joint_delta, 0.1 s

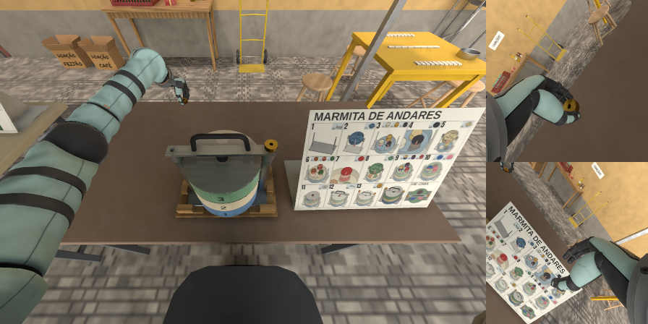R joints 63 133 -32 109 151 -77 25, 399 -412 389, 0 1 -100, 99 17 0, 42, tips 13 12 105, 17 66 105, 3 67 105. L joints 83 37 -41 41 78 -71 26, 760 236 115, 0 0 -100, -98 18 0, 24, tips 13 -21 104, 18 -57 105, 3 -57 105. Torso joints 180. Base. Head 0 43. Camera 181 0 506, 57 0 -82, 0 -100 0

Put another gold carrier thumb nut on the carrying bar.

R494494504495496499501501t500499500i500500500 L505493500485500504492485t500495499i499503499m500502499 B452522500
